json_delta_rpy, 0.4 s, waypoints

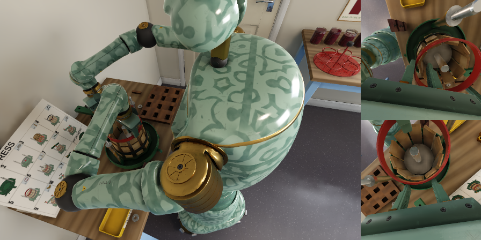R 491 -28 1005, -29 13 -95, 42 91 0, 51. L 356 31 1007, -1 0 -100, 94 -35 -1, 28. Base. Camera 15 359 1628, 22 -56 -80, -96 -29 -6

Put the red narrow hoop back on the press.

{"right": {"position": {"x": -3.4, "y": 2.6, "z": -42.3}, "rotation": {"roll": 0.5, "pitch": 1.0, "yaw": -0.2}}, "left": {"position": {"x": 4.4, "y": -1.8, "z": -41.1}, "rotation": {"roll": -0.3, "pitch": -1.1, "yaw": 0.1}, "grip": 0.24}, "base": {"forward": 0.1, "left": 0.0, "turn_left": 0.0}}
